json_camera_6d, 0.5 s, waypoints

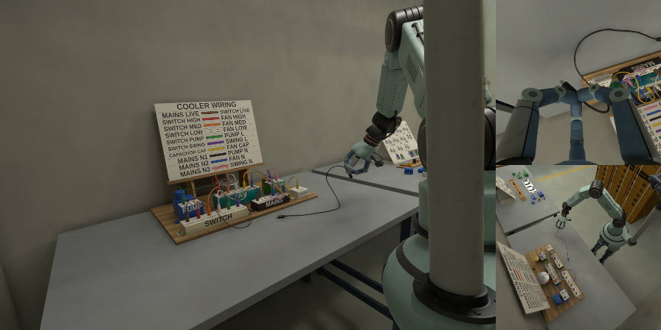R 424 31 1055, -37 78 51, -91 -42 -2, 1, tips 0 -9 130, 8 1 134, -8 1 134. Base. Camera 1227, -6 -97 -22
{"arm": {"position": [0.424, 0.031, 1.055], "rotation": [-0.198, 0.465, -0.863, -0.909, -0.415, -0.015], "gripper": 0.001, "thumb": [0.000, -0.009, 0.130], "index": [0.008, 0.001, 0.134], "middle": [-0.008, 0.001, 0.134]}, "base": [0.000, 0.000, 0.000]}

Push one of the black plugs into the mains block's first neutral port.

{"arm": {"position": [0.297, 0.032, 1.039], "rotation": [-0.375, 0.407, -0.833, -0.776, -0.629, 0.042], "gripper": 0.005, "thumb": [0.000, 0.000, 0.124], "index": [-0.014, -0.008, 0.115], "middle": [0.013, -0.008, 0.116]}, "base": [0.000, 0.000, 0.000]}
